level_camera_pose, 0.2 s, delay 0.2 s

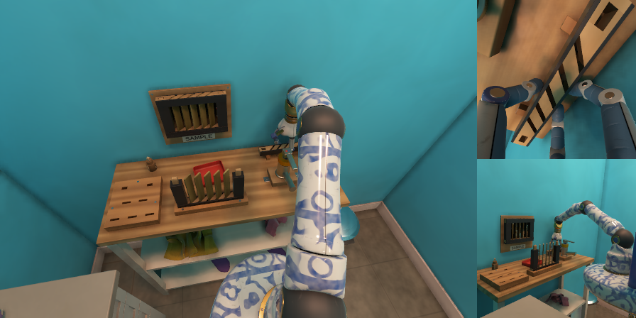R 200 667 681, 0 100 6, -17 -6 98, 35, tips 0 -29 147, 19 14 146, -20 14 145. Base. Camera 708, 0 74 67, 100 0 0
R550667420500600506483494598035t500500500i500500500m500500500 B500500500

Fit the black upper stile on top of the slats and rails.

R550652420500600506483495598020t500508497i498495498m502495499
